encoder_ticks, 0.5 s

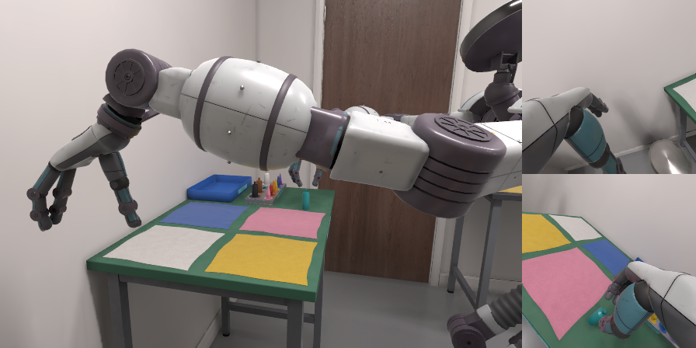R joints 111 62 -78 124 60 -69 50, 684 -193 110, 0 1 -100, 96 27 0, 37, tips 21 29 154, 30 87 155, 6 87 154. L joints 118 51 -65 52 -113 70 -170, 954 610 216, 0 0 -100, -98 -20 0, 119, tips 21 13 152, 30 -130 154, 6 -130 154. Torso joints 372. Base. Camera 535 1078 413, 25 -95 -21, -97 -25 0
3310,2751,1164,3458,2735,1259,2617,37,21,29,154,30,87,155,6,87,154,3387,2627,1314,2644,766,2840,118,119,21,13,152,30,-130,154,6,-130,154,372,0,0,2048

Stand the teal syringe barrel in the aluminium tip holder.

3291,2748,1157,3457,2710,1266,2623,37,21,29,154,30,87,155,6,87,154,3387,2627,1314,2644,766,2840,118,119,21,13,152,30,-130,154,6,-130,154,372,0,0,2048
